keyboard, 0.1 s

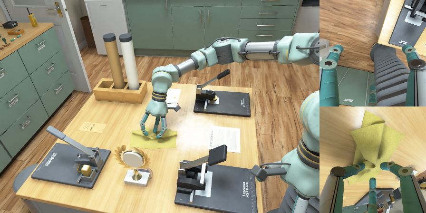R -87 720 747, -23 92 -33, -20 -37 -91, 42, tips 0 -29 147, 25 14 146, -25 14 146. L 235 488 272, 0 100 0, -52 0 85, 142, tips 0 82 147, 71 -41 147, -71 -41 147. Camera 756, -5 61 79, 100 8 0

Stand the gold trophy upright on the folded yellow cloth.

R> d1 r2 k2 q3 l1 z9 thumb 0 -3 0 index 2 1 0 middle -2 2 0
